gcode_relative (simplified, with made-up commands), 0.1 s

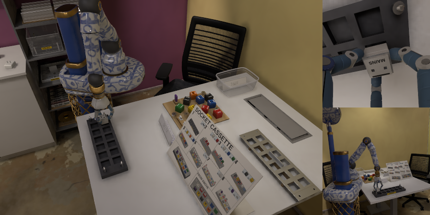R 78 -309 66, -3 0 -100, 20 98 -1, 42, tips 0 -30 146, 26 14 147, -24 14 146. Base. Camera 578 -1227 962, -15 75 -64, 98 18 -2

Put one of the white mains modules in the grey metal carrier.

G91 G1 X0.2 Y0.1 Z-0.4 A0.0 B0.0 C0.0 S27.2
